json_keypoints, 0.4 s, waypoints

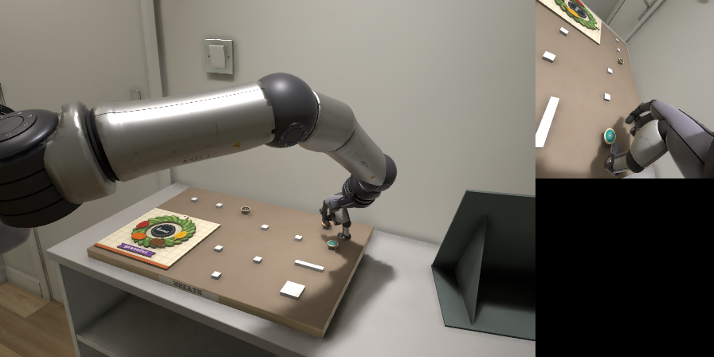R 564 -354 60, 0 0 -100, 65 76 0, 22, tips 14 15 91, 13 63 91, 5 37 62, -8 34 55. Base. Camera -170 -552 495, 83 40 -38, 44 -90 0
{"arm": {"points": [564.1, -354.0, 180.2, 550.3, -369.8, 60.1, 577.8, -337.4, 60.2], "thumb": [13.6, 15.0, 90.9], "index": [13.4, 63.5, 91.5], "middle": [5.3, 36.6, 62.2], "ring": [-8.3, 33.9, 55.3]}, "base": [0.0, 0.0, 0.000]}

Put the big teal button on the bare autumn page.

{"arm": {"points": [564.6, -352.0, 153.8, 551.1, -368.9, 33.9, 578.5, -336.6, 33.8], "thumb": [13.6, 15.1, 90.8], "index": [13.3, 63.4, 91.5], "middle": [5.3, 36.7, 61.5], "ring": [-8.3, 34.1, 55.1]}, "base": [-0.1, 0.0, 0.000]}
